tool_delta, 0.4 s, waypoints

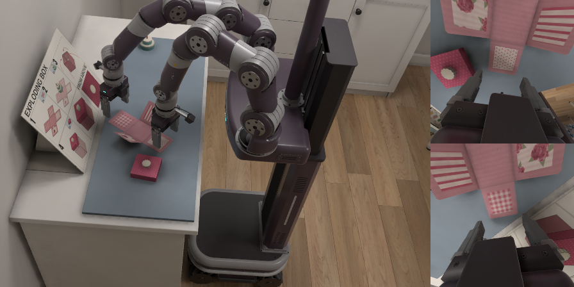R -240 1249 1214, 0 100 0, -56 0 -83, 85. L -55 1248 1087, 1 100 1, 56 -1 83, 85. Base. Camera 1315, 7 76 65, 100 -9 0

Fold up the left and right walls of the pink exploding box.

R507503543500499498500 L505501545501499498500 B500500500
